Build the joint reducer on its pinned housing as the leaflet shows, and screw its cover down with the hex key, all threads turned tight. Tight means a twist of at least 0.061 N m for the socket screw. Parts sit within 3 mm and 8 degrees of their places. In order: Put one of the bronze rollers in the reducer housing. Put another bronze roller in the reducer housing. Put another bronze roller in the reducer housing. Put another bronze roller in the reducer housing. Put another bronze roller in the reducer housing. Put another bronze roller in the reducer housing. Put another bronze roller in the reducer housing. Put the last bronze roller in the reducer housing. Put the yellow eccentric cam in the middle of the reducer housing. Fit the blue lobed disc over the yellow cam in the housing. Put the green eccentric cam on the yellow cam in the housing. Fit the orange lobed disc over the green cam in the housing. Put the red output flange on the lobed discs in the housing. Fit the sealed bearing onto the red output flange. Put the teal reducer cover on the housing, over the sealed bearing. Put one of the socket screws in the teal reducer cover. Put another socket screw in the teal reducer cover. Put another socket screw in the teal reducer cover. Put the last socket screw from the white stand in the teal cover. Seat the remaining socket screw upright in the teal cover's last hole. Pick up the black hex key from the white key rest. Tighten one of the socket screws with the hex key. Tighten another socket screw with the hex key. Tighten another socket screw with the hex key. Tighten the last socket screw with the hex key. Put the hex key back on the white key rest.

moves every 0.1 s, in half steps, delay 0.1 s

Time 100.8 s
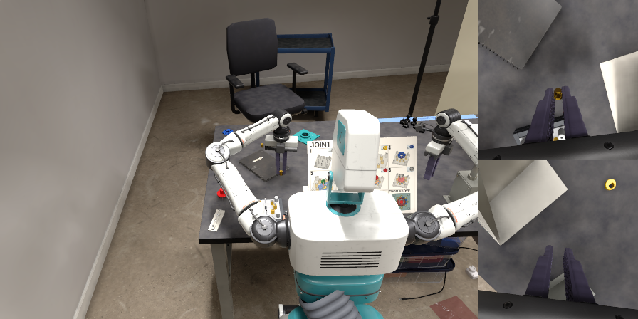C535 R679726524500600500573500568018e703690460 L528727537500600501598500483013e466672495

L425506397496496500500e413518430
L425506397
L429506403
L436506410498498502500
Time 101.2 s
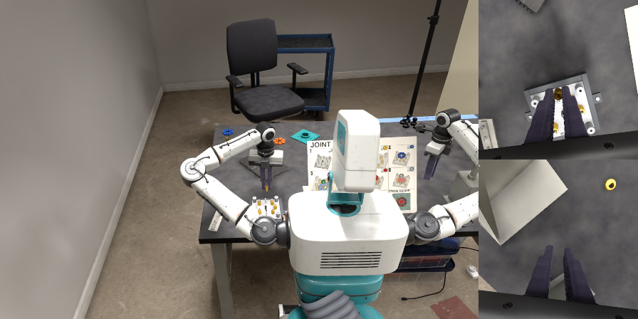C535 R679725524500600500573500568018e703690460 L512728515501600501599499484013e448677478

L451506433
L469504460
L487504481
L496502494
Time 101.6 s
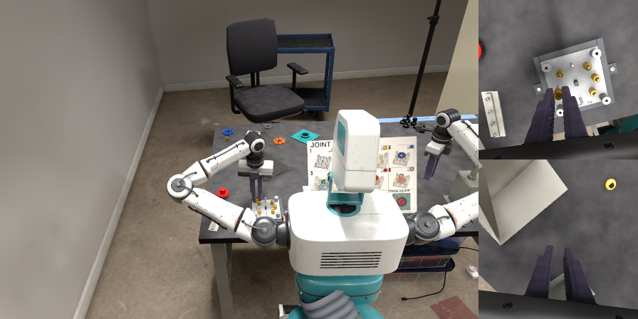C535 R679725524500600500573500568018e703690460 L504729504500600500599500485013e441682470

hold
L500500500
hold
hold
L500504500
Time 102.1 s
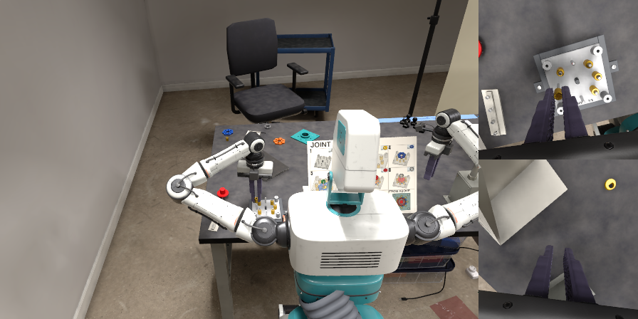C535 R679725524500600500573500568018e703690460 L504729504500600500599500485013e441682470

L500510500
L500516500
L500522500
L500526500
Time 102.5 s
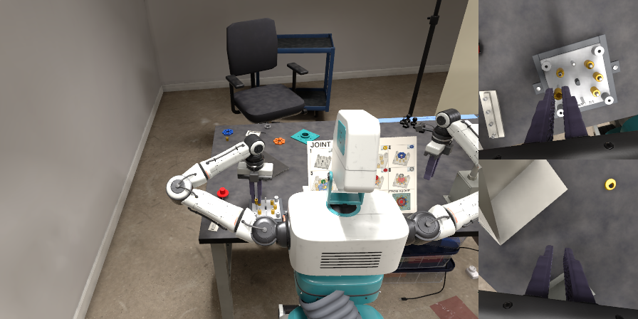C535 R679725524500600500573500568018e703690460 L504732504500600500599500485013e441684470

L500528500
L500528500
L500520500
L500512500500500498510
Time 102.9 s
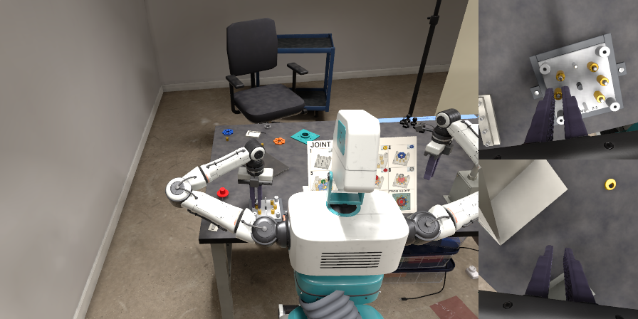C535 R679725524500600500573500568018e703690460 L504738504500600500599500485013e440686469

L500506500500500500505
L500502500500500500500
hold
hold
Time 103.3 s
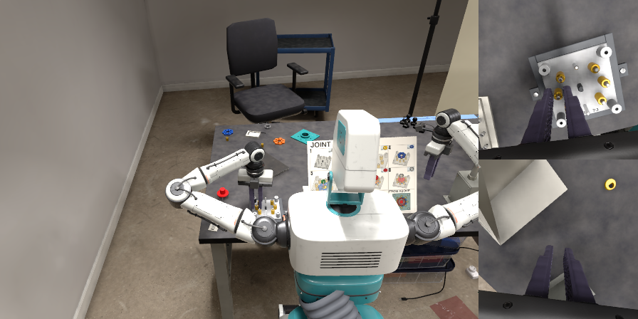C535 R679725524500600500573500568018e703690460 L504739504500600500599500485018e440687469

hold
R497500490 L500486500e502490498
R497500480 L500468500e504482498
R494498464 L500444500e508476501
R490496449e509500459 L500428500e512470505
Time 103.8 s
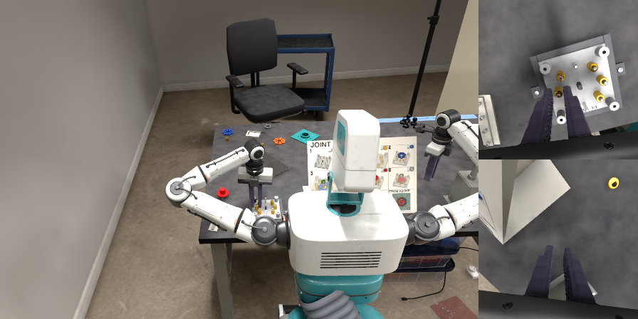C535 R678725521500600500573500568018e704692457 L504734504500600500599500485018e441683469

R488494443e510492447 L500434500
R486490445e507490453 L500452500
R488474465e498476476 L500476500
R491452493498498500519e490454497
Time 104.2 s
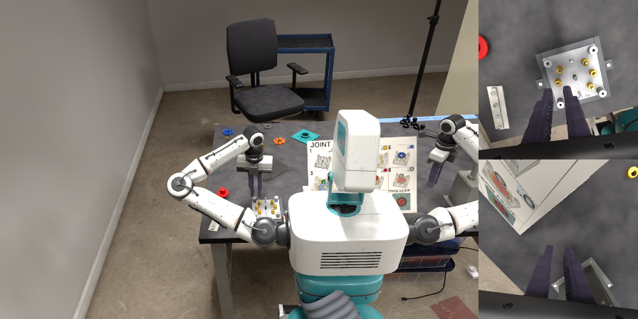C535 R676723509500600501573499568018e705689447 L504721504500600500599500485018e442679470

R494426522e477426518
R495408546e462408535 L500500500
R496402558e451404541
R498408564500498500500e441408544
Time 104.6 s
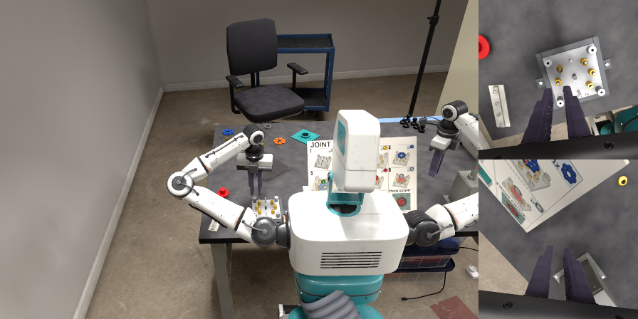C535 R675706515500600500573500569026e697670454 L504721504500600500599500485018e443679470

R509432570e443432550
R521464577e452460555
R538506586e464486561
R546538589e472506564
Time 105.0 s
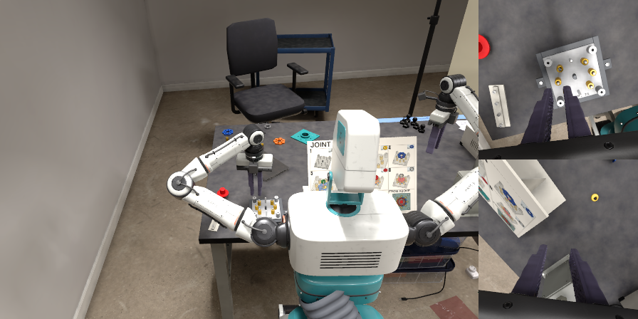C535 R677693531500600499572501569037e686659466 L504721504500600500599500485018e443678470

R540560585e478520562
R525572578e482526555
R500586564e493530541
R478598554e502532528
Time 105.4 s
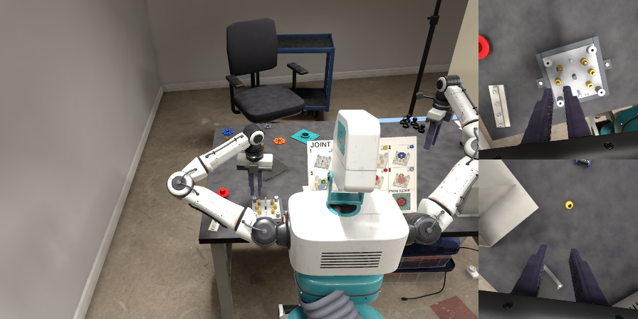C535 R684707549500600499572501569037e681664479 L504721504500600500599500485018e442679470

R463604549e504534526
R459604543e504542528
R464596535e504542526
R472582526
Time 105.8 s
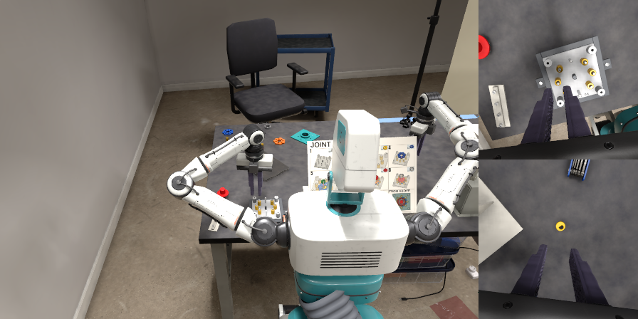C535 R676729559500600499572500570037e681673486 L504721504500600500599500485018e442679470

R483556517
R492532507
R498514502
R500504500
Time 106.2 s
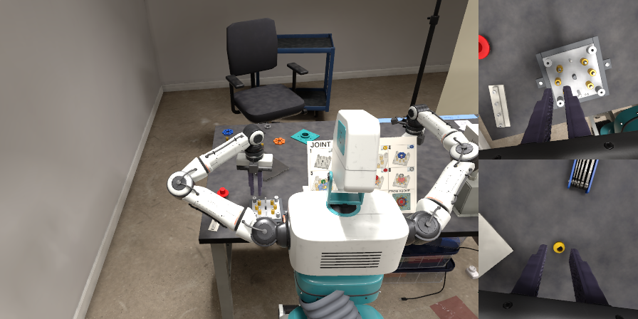C535 R673740562500600500572500569037e682676487 L504721504500600500599500485018e442679470

R500500500500498500500
hold
hold
R502508500
